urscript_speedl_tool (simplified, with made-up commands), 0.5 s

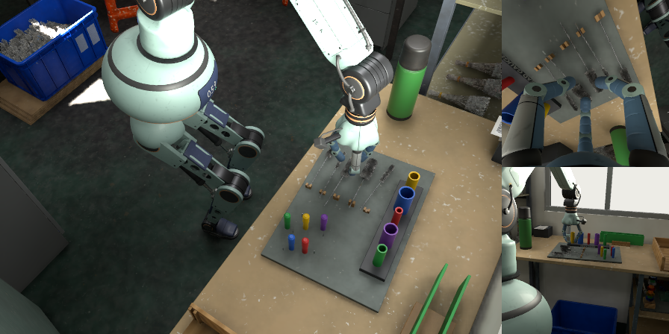R 168 830 616, 0 100 -1, 8 1 100, 35, tips 0 -26 147, 22 13 147, -22 13 147. Base. Camera 905, -6 80 59, 100 8 0

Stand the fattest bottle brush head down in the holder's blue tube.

speedl(in_tool([-0.008, 0.039, 0.085, 0.00, 0.00, 0.00]), a=5)
rq_move(192)
set_thumb([0.000, 0.000, 0.000])
set_index([0.000, 0.000, 0.000])
set_middle([0.000, 0.000, 0.000])
set_base([0.000, 0.000, 0.000])
